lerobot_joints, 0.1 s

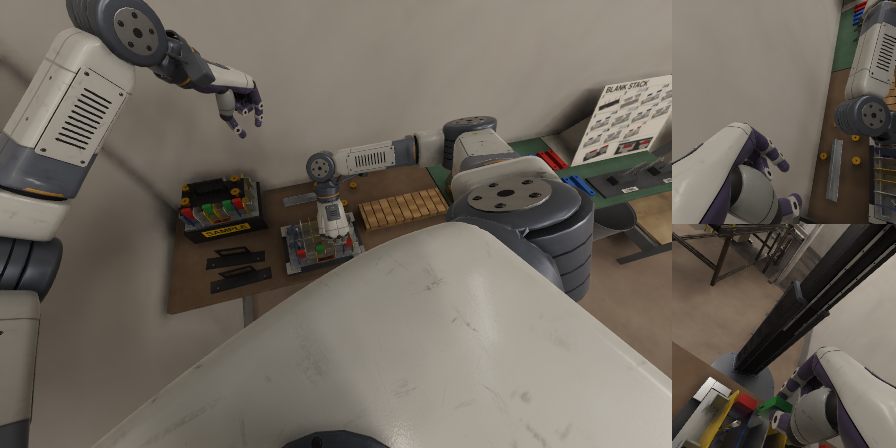R joints 48 54 -76 107 99 -88 -109, 323 -222 129, -4 2 -100, -92 40 5, 1, tips 15 35 124, 16 57 125, 7 45 63, -10 43 56, -22 42 51. L joints 79 3 -62 80 75 -78 -3, 538 -145 418, 0 0 -100, -28 96 0, 15, tips 15 -26 124, 15 -68 126, 7 -44 74, -10 -40 66, -22 -39 59. Torso joints 888. Base. Head -38 61. Camera 102 -39 732, 38 -30 -87, -61 -79 0
{"right_j1.pos": 48.2, "right_j2.pos": 54.5, "right_j3.pos": -76.4, "right_j4.pos": 106.9, "right_j5.pos": 99.4, "right_j6.pos": -88.5, "right_j7.pos": -108.7, "right_grip.pos": 1, "right_thumb_x.pos": 14.9, "right_thumb_y.pos": 35.0, "right_thumb_z.pos": 124.1, "right_index_x.pos": 15.9, "right_index_y.pos": 56.8, "right_index_z.pos": 125.5, "right_middle_x.pos": 6.7, "right_middle_y.pos": 45.1, "right_middle_z.pos": 63.1, "right_ring_x.pos": -10.0, "right_ring_y.pos": 43.3, "right_ring_z.pos": 55.7, "right_little_x.pos": -21.8, "right_little_y.pos": 41.5, "right_little_z.pos": 51.2, "left_j1.pos": 79.2, "left_j2.pos": 3.4, "left_j3.pos": -61.6, "left_j4.pos": 80.2, "left_j5.pos": 75.2, "left_j6.pos": -77.8, "left_j7.pos": -3.4, "left_grip.pos": 16, "left_thumb_x.pos": 14.6, "left_thumb_y.pos": -25.7, "left_thumb_z.pos": 124.2, "left_index_x.pos": 15.3, "left_index_y.pos": -68.4, "left_index_z.pos": 125.6, "left_middle_x.pos": 6.5, "left_middle_y.pos": -43.7, "left_middle_z.pos": 74.3, "left_ring_x.pos": -9.7, "left_ring_y.pos": -40.0, "left_ring_z.pos": 65.8, "left_little_x.pos": -21.5, "left_little_y.pos": -39.0, "left_little_z.pos": 59.3, "t1.pos": 888.2, "forward.pos": 0.0, "left.pos": 0.0, "turn_left.pos": 0.0, "pan.pos": -37.7, "tilt.pos": 61.0}

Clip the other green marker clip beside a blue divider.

{"right_j1.pos": 48.0, "right_j2.pos": 54.7, "right_j3.pos": -76.4, "right_j4.pos": 106.9, "right_j5.pos": 99.4, "right_j6.pos": -88.1, "right_j7.pos": -108.6, "right_grip.pos": 0, "right_thumb_x.pos": 16.0, "right_thumb_y.pos": 47.1, "right_thumb_z.pos": 120.4, "right_index_x.pos": 17.4, "right_index_y.pos": 45.5, "right_index_z.pos": 121.3, "right_middle_x.pos": 6.7, "right_middle_y.pos": 44.6, "right_middle_z.pos": 62.9, "right_ring_x.pos": -10.1, "right_ring_y.pos": 43.6, "right_ring_z.pos": 55.4, "right_little_x.pos": -21.3, "right_little_y.pos": 41.2, "right_little_z.pos": 51.5, "left_j1.pos": 79.2, "left_j2.pos": 3.5, "left_j3.pos": -61.5, "left_j4.pos": 80.2, "left_j5.pos": 75.2, "left_j6.pos": -77.8, "left_j7.pos": -3.4, "left_grip.pos": 16, "left_thumb_x.pos": 14.8, "left_thumb_y.pos": -25.9, "left_thumb_z.pos": 124.3, "left_index_x.pos": 15.2, "left_index_y.pos": -67.4, "left_index_z.pos": 125.5, "left_middle_x.pos": 6.4, "left_middle_y.pos": -43.3, "left_middle_z.pos": 73.8, "left_ring_x.pos": -9.8, "left_ring_y.pos": -39.9, "left_ring_z.pos": 65.7, "left_little_x.pos": -21.4, "left_little_y.pos": -39.0, "left_little_z.pos": 59.4, "t1.pos": 888.2, "forward.pos": 0.0, "left.pos": 0.0, "turn_left.pos": 0.0, "pan.pos": -37.6, "tilt.pos": 61.0}
